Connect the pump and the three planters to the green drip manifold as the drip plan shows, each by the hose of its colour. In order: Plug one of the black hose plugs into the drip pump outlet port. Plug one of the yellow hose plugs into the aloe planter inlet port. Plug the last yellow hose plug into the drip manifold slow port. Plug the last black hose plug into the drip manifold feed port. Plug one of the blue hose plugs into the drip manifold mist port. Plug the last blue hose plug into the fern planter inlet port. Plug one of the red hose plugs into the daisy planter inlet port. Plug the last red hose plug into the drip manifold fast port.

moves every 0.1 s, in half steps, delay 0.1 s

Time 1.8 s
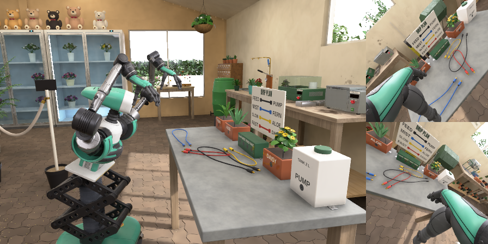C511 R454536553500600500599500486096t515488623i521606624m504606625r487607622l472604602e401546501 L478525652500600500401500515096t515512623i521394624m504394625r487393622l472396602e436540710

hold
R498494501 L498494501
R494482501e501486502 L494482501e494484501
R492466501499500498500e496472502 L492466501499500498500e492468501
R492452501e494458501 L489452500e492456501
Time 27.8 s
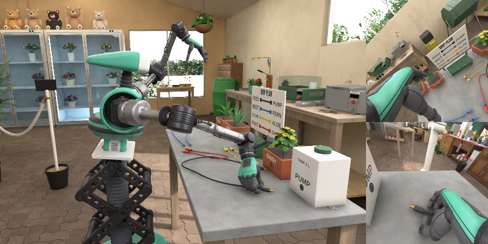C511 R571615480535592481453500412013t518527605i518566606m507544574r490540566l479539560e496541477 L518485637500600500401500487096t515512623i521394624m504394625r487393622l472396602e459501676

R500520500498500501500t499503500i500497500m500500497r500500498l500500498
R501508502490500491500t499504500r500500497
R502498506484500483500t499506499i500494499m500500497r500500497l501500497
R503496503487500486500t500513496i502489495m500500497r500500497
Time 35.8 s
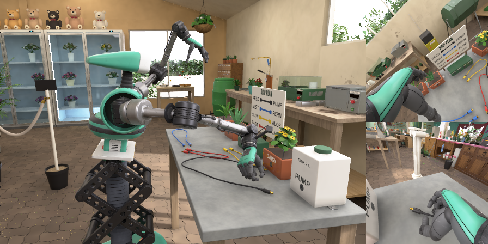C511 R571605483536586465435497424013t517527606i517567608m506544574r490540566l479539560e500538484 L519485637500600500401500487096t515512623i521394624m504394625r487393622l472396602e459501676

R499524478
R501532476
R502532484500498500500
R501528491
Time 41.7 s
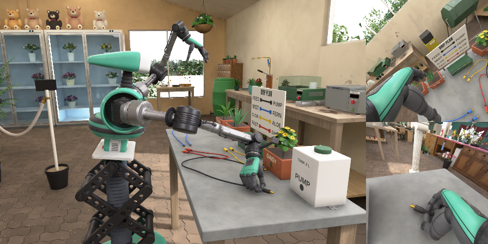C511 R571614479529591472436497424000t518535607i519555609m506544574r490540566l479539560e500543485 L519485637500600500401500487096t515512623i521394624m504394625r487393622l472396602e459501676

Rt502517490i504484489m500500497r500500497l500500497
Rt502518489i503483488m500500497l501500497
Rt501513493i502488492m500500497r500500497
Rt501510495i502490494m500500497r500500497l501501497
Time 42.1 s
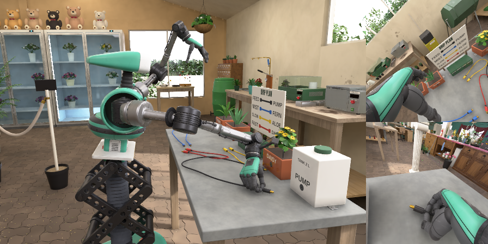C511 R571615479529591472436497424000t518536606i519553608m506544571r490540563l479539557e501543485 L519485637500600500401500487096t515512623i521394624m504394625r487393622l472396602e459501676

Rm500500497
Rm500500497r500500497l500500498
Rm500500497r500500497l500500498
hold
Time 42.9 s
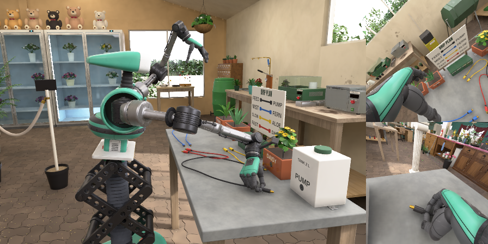C511 R571613479529591472436497424000t518536606i519553608m506544564r491541557l479541552e500541484 L519485637500600500401500487096t515512623i521394624m504394625r487393622l472396602e459501676

R495458504e497474493
R497470503
Rr500502499
hold
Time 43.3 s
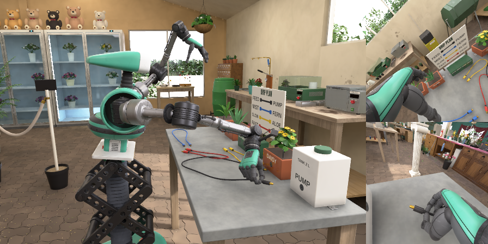C511 R570606480529591472436497424000t518536606i519553608m506545563r490542556l478541551e500538482 L519485637500600500401500487096t515512623i521394624m504394625r487393622l472396602e459501676

hold
R500498500
R499498498500498500500
R499496492501490497500
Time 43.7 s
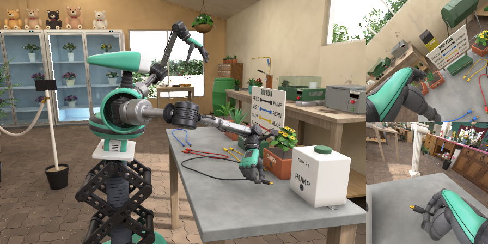C511 R570606480529591472436497423000t518536606i519553608m506545563r490543556l478541551e499538482 L519485637500600500401500487096t515512623i521394624m504394625r487393622l472396602e459501676

R497494482503482497500
R496490469507474497500
R498490464510468498500
R499490461510464498500
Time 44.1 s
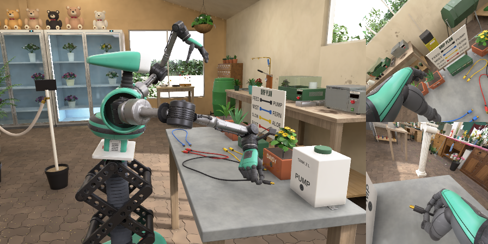C511 R570605475535592481450502413000t518536606i519553608m506545563r490543556l478541551e493535473 L519485637500600500401500487096t515512623i521394624m504394625r487393622l472396602e459501676

R501492462508464499500
R505492465507464497500
R509494466508464499500
R514496468511466500500
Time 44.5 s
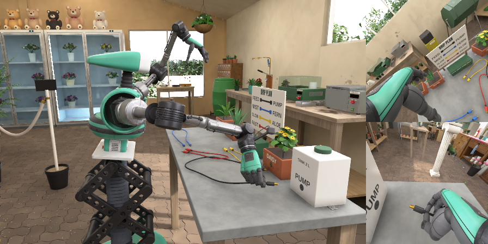C511 R571604468539592497474507404000t518536606i519553608m506545563r490543556l478541551e484534463 L519485637500600500401500487096t515512623i521394624m504394625r487393622l472396602e459501676

R520500470511466500500t501512494i502489493
R526502474509464501500t502514492i503487491
R531504480509466501500t502516490i503485489
R536510489507470501500t502518489i503483488
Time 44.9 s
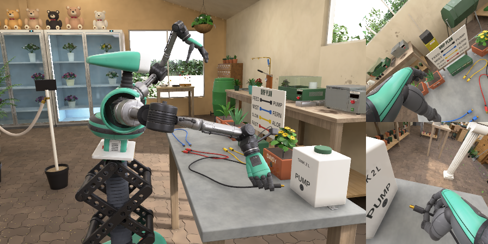C511 R576604464537592513498515401000t518536606i519553608m506545563r490543556l478541551e480535459 L519485636500600500401500487096t515512623i521394624m504394625r487393622l472396602e459501676

R540514496505476502500t502520487i504481486
R538514501504486500500t503522485i505480484
R532510504502496499500
R519506503
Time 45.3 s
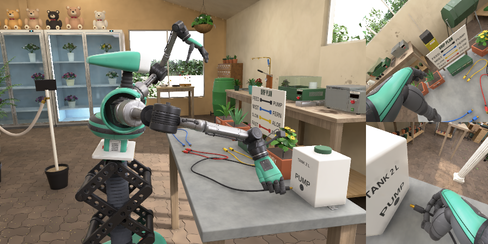C511 R584607463534592520509518402000t518537606i519553608m506545563r490543556l478541551e484536462 L519485637500600500401500487096t515512623i521394624m504394625r487393622l472396602e459501676

Rt502519489i504483488m500501499l500501500
Rt501514492i503486491m500501498r500501499l500501499
Rt501511495i502489494
R500500500
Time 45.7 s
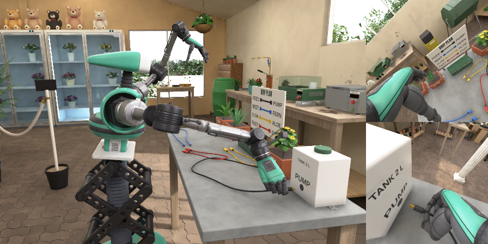C511 R585607464534592519509517402000t518536606i519553608m506546561r490544555l478542550e484537463 L519485637500600500401500487096t515512623i521394624m504394625r487393622l472396602e459501676

R512498502500494500500m500500501
R520498502500490500500
R522498501500490500500
R520498500500492500500
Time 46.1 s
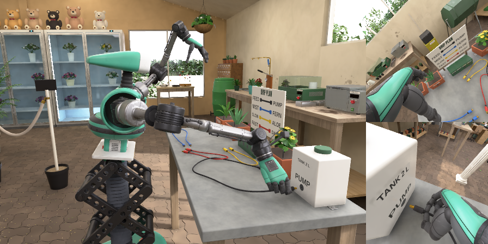C511 R588607464533592521514517403000t518536607i520553609m506546562r490544555l478542550e486537465 L519485637500600500401500487096t515512623i521394624m504394625r487393622l472396602e459501676

hold
hold
hold
R502500499501502497500
R504500498500504496500
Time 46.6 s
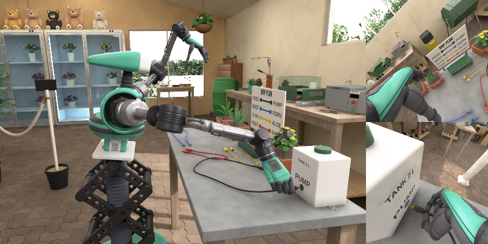C511 R590607464533592522516517403000t518536607i520553609m506546562r490544555l478542550e487537466 L519485637500600500401500487096t515512623i521394624m504394625r487393622l472396602e459501676

R506500499500504496500
R509500501
R510500502
R511500504
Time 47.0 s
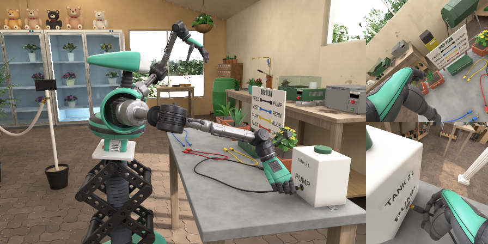C511 R591607464536591521514517403000t518536607i520553609m506546562r490544555l478542550e488538467 L519485637500600500401500487096t515512623i521394624m504394625r487393622l472396602e459501676

R510498502
R510498502
R511498506t501513493i502487492m500499500r500499501l500499501
R512498508t501515491i502485490
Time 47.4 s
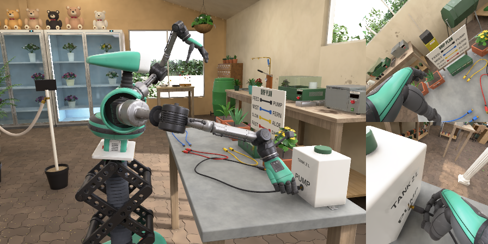C511 R593607464536591521514517403000t518536607i520553609m506546562r490544555l478542550e490538469 L519485636500600500401500487096t515512623i521394624m504394625r487393622l472396602e459501676

R515496509t502517489i503484488
R517496510t502519488i504482487
R517498508t503521486i505480485
R518498507t503523484i505479483
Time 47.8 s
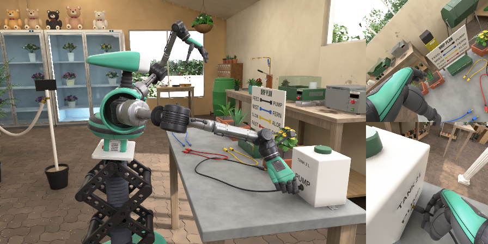C511 R594607465536591521514517402000t518537606i519553608m506545562r490543556l478541551e491538470 L518485636500600500401500487096t515512623i521394624m504394625r487393622l472396602e459501676

R521498508t503523485
R524498509
hold
hold
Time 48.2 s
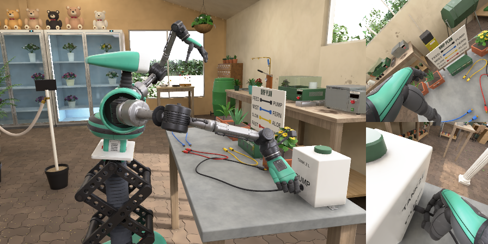C511 R596606465536591521514517402000t517537606i519553608m506545562r490543556l478541551e492539472 L518485636501600500401501487096t515512623i521394624m504394625r487393622l472396602e459501676

hold
R508500503500500500500t503522485i505479484
R500498500t502516491i503486490m500500502r500499502l501500501
Rt501503498i500501497m500499504r500499503l501498505
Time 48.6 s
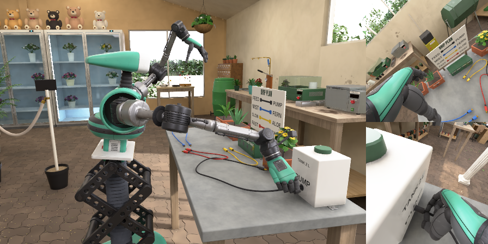C511 R595606465536591521514517402000t517537606i519553608m506545563r490542556l478541551e492539471 L518485637500600500401500487096t515512623i521394624m504394625r487393622l472396602e459501676

Rt500492501i499512499m500499509r500498508
R503500501t500490502i498513500m500499506r500499505l501498506
R499498498t500489503i498512501
R488482498t500496500i499504501m500500504r500500502l500500503e491484489
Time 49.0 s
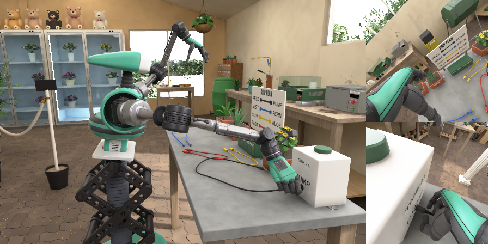C511 R596606465536591521514517402012t517528608i517567608m506543570r490541563l479539558e492538471 L519485637500600500401500487096t515512623i521394624m504394625r487393622l472396602e459501676

R477462497
R460444493i500498500r500500502
R444434491r500500502
R433434490500500500500
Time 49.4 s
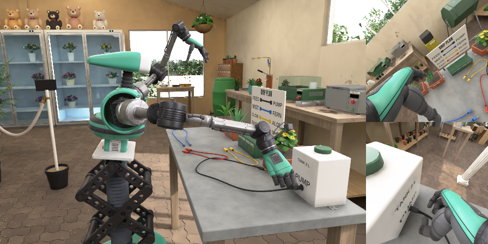C511 R588596464536591521514517402013t517527607i517567608m506543574r490541565l479539559e484533463 L519485637500600500401500487096t515512623i521394624m504394625r487393622l472396602e459501676

R427440488
R425452488
R427462488
R437472490
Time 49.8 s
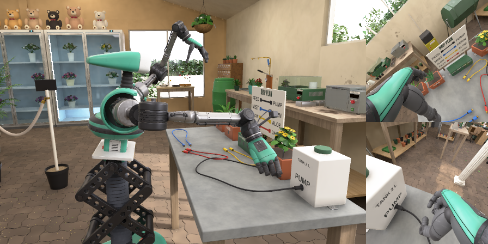C511 R573586462536591521514517402013t517527607i517567608m506543574r490541566l479539559e470533453 L519485637500600500401500487096t515512623i521394624m504394625r487393622l472396602e459501676

R450480491
R470490496
hold
hold
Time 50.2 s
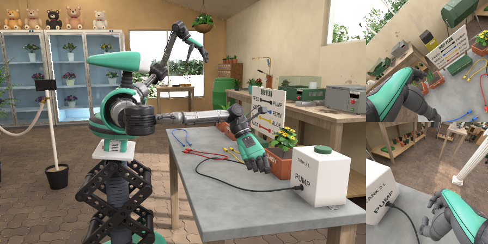C511 R566584461536591521514517402013t517527607i517567608m506543574r490541566l479539559e463535450 L519485637500600500401500487096t515512623i521394624m504394625r487393622l472396602e459501676

hold
hold
hold
B500504500
B500512500
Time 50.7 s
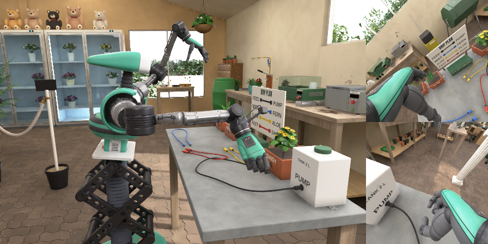C511 R566584461536591521514517402013t517527607i517567608m506543574r490541566l479539559e463534450 L519485637500600500401500487096t515512623i521394624m504394625r487393622l472396602e459501676

B500521500
R499494509 B500529500
B500537500
B500544500
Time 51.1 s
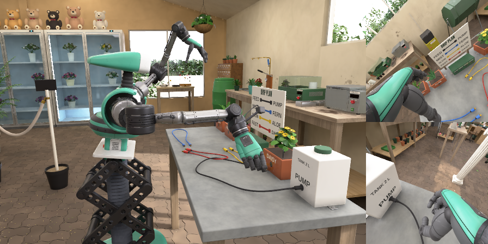C511 R565584472536591521514518403013t517527607i517567608m506543574r490541566l479539559e462534462 L517485648500600500401500487096t515512623i521394624m504394625r487393622l472396602e457501687

B499550500
B499555500
B500560500
B500564500
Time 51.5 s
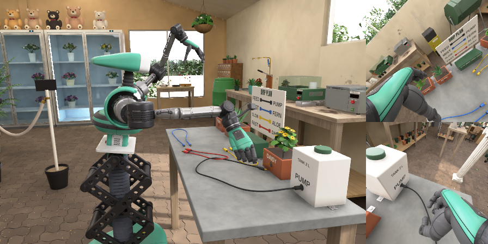C511 R561584494536591521514518403013t517527607i517567608m506543574r490541566l479539559e459534484 L514485670500600500401500487096t515512623i521394624m504394625r487393622l472396602e454501710

B500566500
B500566500
B500566500
B499565499
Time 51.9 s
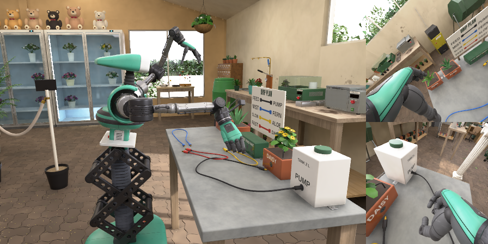C511 R558584522536591521514517402013t517527607i517567608m506543574r490541566l479539559e455534511 L510485698500600500401500487096t515512623i521394624m504394625r487393622l472396602e450501737

B499562499
B500558500
B500553501
B500547500
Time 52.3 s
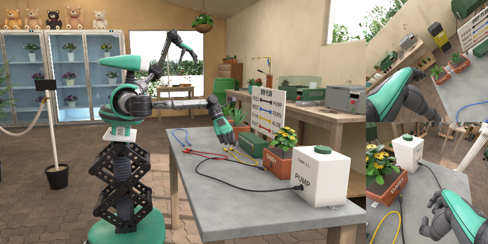C511 R554583544536591521514517402013t517527607i517567608m506543574r490541566l479539559e451534535 L507485719500600500401500487096t515512623i521394624m504394625r487393622l472396602e447501761

B500540500
B500533500
B499525500
B500516500
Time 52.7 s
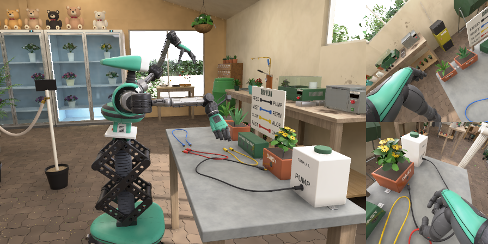C511 R552583560536591521514517402013t517527607i517567608m506543574r490541566l479539559e449534549 L504486736500600500401500487096t515512623i521394624m504394625r487393622l472396602e444501775

B500507500
hold
R501504493500500500500
hold
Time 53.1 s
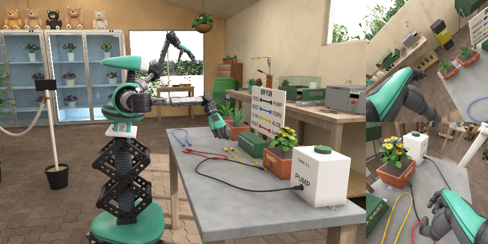C511 R551584562536591521514517402013t517527607i517567608m506543574r490541566l479539559e449534551 L504485737500600500401500487096t515512623i521394624m504394625r487393622l472396602e444501777

R499498503
hold
hold
hold
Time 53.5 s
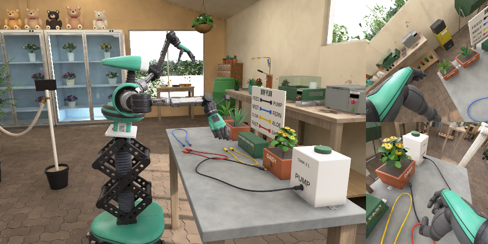C511 R551584562536591521514517402013t517527607i517567608m506543574r490541566l479539559e449534551 L504485738500600500401500487096t515512623i521394624m504394625r487393622l472396602e444501777

hold
hold
hold
R485492506497488499500
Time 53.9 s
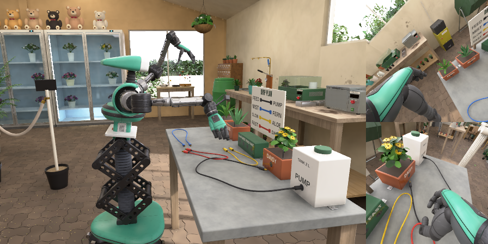C511 R551584561536591521514517402013t517527607i517567608m506543574r490541566l479539559e449534551 L504485737500600500401500487096t515512623i521394624m504394625r487393622l472396602e444501776

R469484513495476498500
R458478518493466499500
R454476520491462499500
R452478521490460498500
